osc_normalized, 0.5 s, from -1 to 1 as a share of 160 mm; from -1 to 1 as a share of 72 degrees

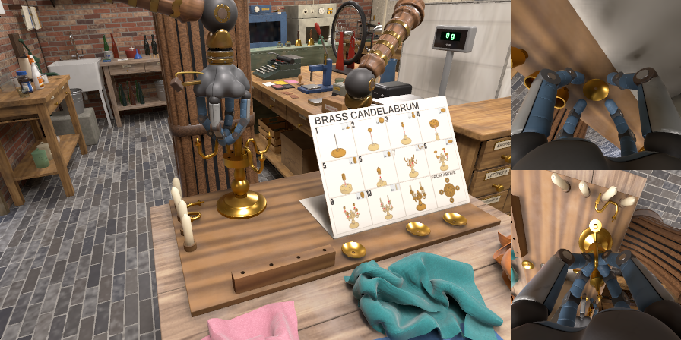R 516 -85 229, -1 -4 -100, -85 53 -1, 7, tips 0 -13 176, 11 0 176, 3 14 177, -13 -3 177. L 493 317 37, 0 0 -100, 99 13 0, 64, tips 0 41 179, 42 0 179, 0 -42 179, -41 0 179. Base. Camera 1278 -249 515, -86 27 -44, 32 95 -4

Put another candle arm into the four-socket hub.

[0.000, 0.005, -0.070, -0.002, 0.002, 0.000, 1.00, 0.000, 0.000, 0.000, 0.000, 0.000, 0.000, 0.000, 0.000, 0.000, 0.000, 0.000, 0.000, -0.001, -0.002, 0.001, 0.000, 0.000, 0.000, 0.35, 0.000, 0.000, 0.000, 0.000, 0.000, 0.000, 0.000, 0.000, 0.000, 0.000, 0.000, 0.000, 0.000, 0.000, 0.000]
